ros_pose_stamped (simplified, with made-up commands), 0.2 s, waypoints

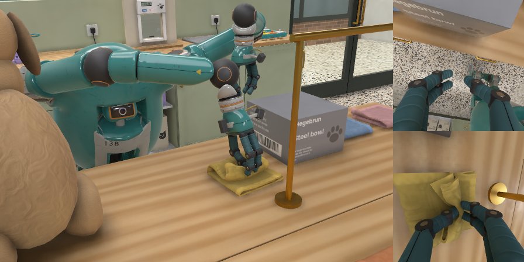R 617 175 37, 31 11 -95, 95 7 32, 0, tips 0 -7 145, 12 10 146, -12 11 147. L 312 362 129, -1 1 -100, 17 -98 -1, 20, tips 0 19 145, 12 -18 147, -12 -18 147. Camera 1281 -290 463, -83 41 -38, 45 89 -3
right_pose: {position: {x: 0.6169, y: 0.1748, z: 0.0365}, orientation: {x: 0.666, y: 0.727, z: 0.145, w: 0.079}}
right_gripper: {position: 0.0003}
right_thumb: {thumb_x: 0.0000, thumb_y: -0.0069, thumb_z: 0.1445}
right_index: {index_x: 0.0115, index_y: 0.0101, index_z: 0.1464}
right_middle: {middle_x: -0.0115, middle_y: 0.0109, middle_z: 0.1473}
left_pose: {position: {x: 0.3119, y: 0.3622, z: 0.1291}, orientation: {x: -0.996, y: -0.087, z: 0.004, w: 0.005}}
left_gripper: {position: 0.0200}
left_thumb: {thumb_x: 0.0000, thumb_y: 0.0188, thumb_z: 0.1455}
left_index: {index_x: 0.0115, index_y: -0.0184, index_z: 0.1466}
left_middle: {middle_x: -0.0115, middle_y: -0.0181, middle_z: 0.1465}

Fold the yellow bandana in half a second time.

right_pose: {position: {x: 0.6229, y: 0.1749, z: 0.0338}, orientation: {x: 0.665, y: 0.725, z: 0.155, w: 0.084}}
right_gripper: {position: 0.0000}
right_thumb: {thumb_x: 0.0000, thumb_y: 0.0182, thumb_z: 0.1291}
right_index: {index_x: 0.0115, index_y: -0.0102, index_z: 0.1364}
right_middle: {middle_x: -0.0115, middle_y: -0.0132, middle_z: 0.1355}
left_pose: {position: {x: 0.3118, y: 0.3622, z: 0.1290}, orientation: {x: -0.996, y: -0.087, z: 0.004, w: 0.005}}
left_gripper: {position: 0.0202}
left_thumb: {thumb_x: 0.0000, thumb_y: 0.0188, thumb_z: 0.1454}
left_index: {index_x: 0.0115, index_y: -0.0185, index_z: 0.1465}
left_middle: {middle_x: -0.0115, middle_y: -0.0184, middle_z: 0.1470}
